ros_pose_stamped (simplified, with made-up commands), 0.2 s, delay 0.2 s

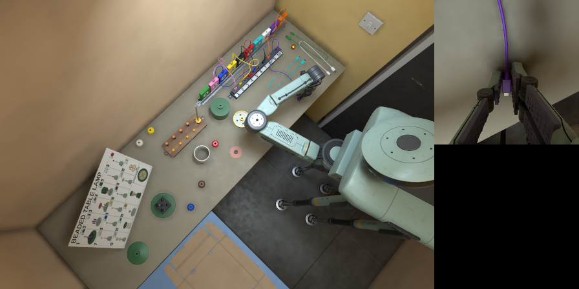R 453 -318 19, 1 0 -100, -78 -63 -1, 13. Base. Camera 563 445 1440, 10 -21 -97, -87 -49 1
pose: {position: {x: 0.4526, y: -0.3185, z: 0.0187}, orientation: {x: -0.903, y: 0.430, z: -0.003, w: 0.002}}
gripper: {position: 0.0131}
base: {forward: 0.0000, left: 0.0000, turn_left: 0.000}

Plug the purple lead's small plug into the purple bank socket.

pose: {position: {x: 0.4494, y: -0.3206, z: 0.0153}, orientation: {x: -0.903, y: 0.430, z: -0.001, w: -0.001}}
gripper: {position: 0.0002}
base: {forward: -0.0001, left: 0.0001, turn_left: 0.000}
